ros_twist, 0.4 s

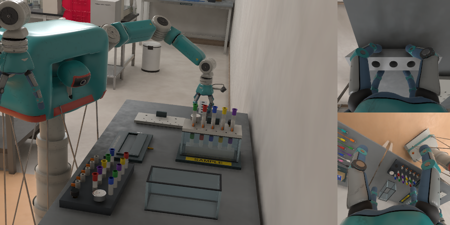R 318 -446 1172, 0 0 -100, -13 99 0, 126, tips 0 -73 123, 72 0 123, 0 72 123, -72 0 123. L 359 641 850, -1 0 -100, 93 -36 -1, 70, tips 0 42 123, 42 0 123, 0 -42 123, -42 0 123. Base. Camera 1132 -1160 1555, -44 83 -36, 87 49 8

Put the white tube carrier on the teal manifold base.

right_twist: {linear: {x: 0.000, y: 0.000, z: 0.000}, angular: {x: 0.00, y: 0.00, z: 0.00}}
right_gripper: {position: 0.126}
right_thumb: {thumb_x: 0.000, thumb_y: 0.000, thumb_z: 0.000}
right_index: {index_x: 0.000, index_y: 0.000, index_z: 0.000}
right_middle: {middle_x: 0.000, middle_y: 0.000, middle_z: 0.000}
right_ring: {ring_x: 0.000, ring_y: 0.000, ring_z: 0.000}
left_twist: {linear: {x: 0.000, y: 0.000, z: 0.000}, angular: {x: 0.00, y: 0.00, z: 0.00}}
left_gripper: {position: 0.057}
left_thumb: {thumb_x: 0.000, thumb_y: -0.014, thumb_z: 0.000}
left_index: {index_x: -0.013, index_y: 0.000, index_z: 0.000}
left_middle: {middle_x: 0.000, middle_y: 0.013, middle_z: 0.000}
left_ring: {ring_x: 0.013, ring_y: 0.000, ring_z: 0.000}
cmd_vel: {linear: {x: 0.000, y: 0.000}, angular: {z: 0.000}}
